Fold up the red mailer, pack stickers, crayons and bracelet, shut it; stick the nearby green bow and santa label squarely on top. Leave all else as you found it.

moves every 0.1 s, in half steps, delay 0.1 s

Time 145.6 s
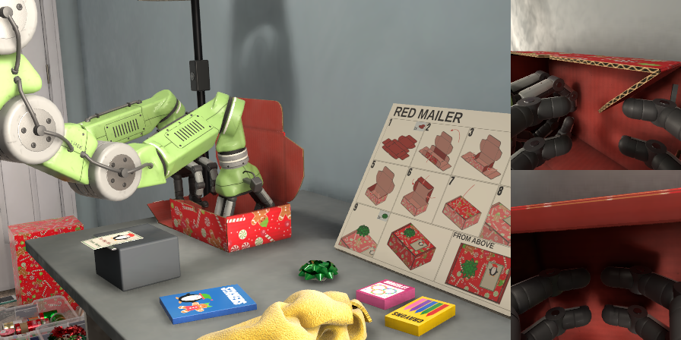C511 R490597599513598512415517451008t518488631i518512631m482512631r482488630e432549534 L466585615535575445459566563040t519528630i518472631m482472631r482528631e382545605

hold
R496502490500496500500
R490508477500490500500e499502494 L500498500e505510503
R489514473500488500500 L502498502
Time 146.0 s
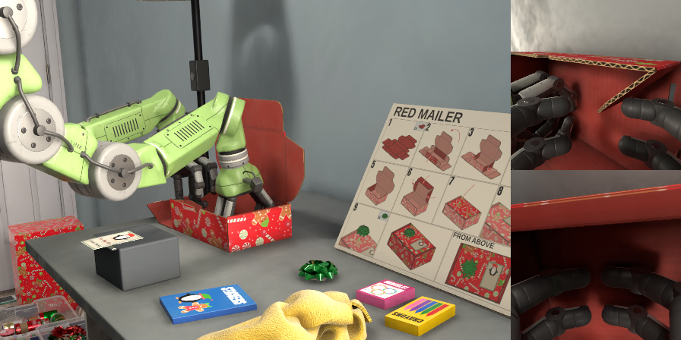C511 R490598599513598512415517450008t518488631i518512631m482512631r482488630e432549533 L466585615535575444459566563039t519527631i518472631m482472631r482528631e382545605

R491516481
R494516491 L502500502
R495522495 L502500502r500499500
R495524495i500504502 L499490506505498503500
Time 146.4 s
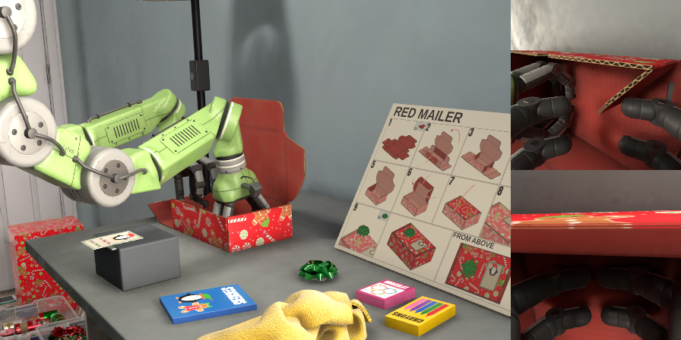C511 R488599596513598513418518445005t518488631i518509629m482511630r482488630e430551530 L466585616535575445459566563039t519527631i518472631m482472631r482528631e383546605

L490474512512498508500
Ri500506504 L482464527519498513500
L474466549519500513500
Ri500507505m500503502 L468478571519500513500
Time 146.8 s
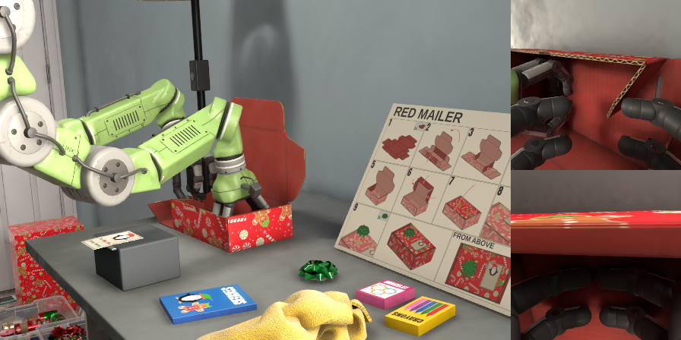C511 R488600596512598512418517445004t518488631i518508628m482510629r482488630e431551531 L464580619532581451455559567039t519527631i518472631m482472631r482527631e383543606

Ri500508505 L458496584519500513500
R497522494502500500500i500508506m500504503 L453510589519500513500
Ri500509506 L451520590519500513500
L453528589521500515500
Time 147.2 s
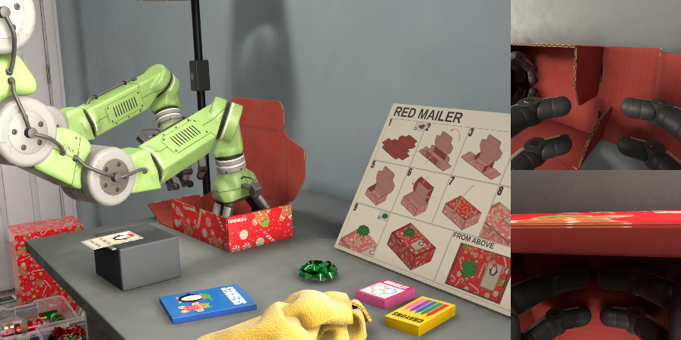C511 R488600596512599512418517445005t518488631i518509628m482511629r482488630e431551531 L457579634526588460451547573039t519527631i518472631m482472631r482527631e384539610

Ri500510507m500504503 L457536589521500515500
L469532566518500511500
Ri500511507m500504503 L485518533
Ri500511508m500504504 L495504507505500503500
